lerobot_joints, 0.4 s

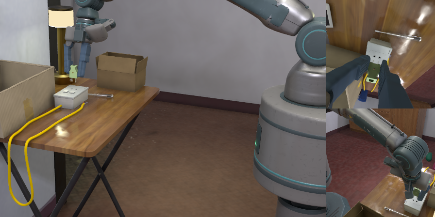R joints 3 59 55 22 69 -102, 759 48 93, -1 35 -94, -100 -1 0, 26. Torso joints 19. Camera 105 1354 505, 25 -91 -34, -96 -28 4
{"j1.pos": 3.1, "j2.pos": 58.9, "j3.pos": 54.6, "j4.pos": 22.1, "j5.pos": 69.3, "j6.pos": -102.0, "grip.pos": 29, "t1.pos": 19.5}

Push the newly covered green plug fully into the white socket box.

{"j1.pos": 3.1, "j2.pos": 60.4, "j3.pos": 54.1, "j4.pos": 22.3, "j5.pos": 68.8, "j6.pos": -101.8, "grip.pos": 24, "t1.pos": 19.4}
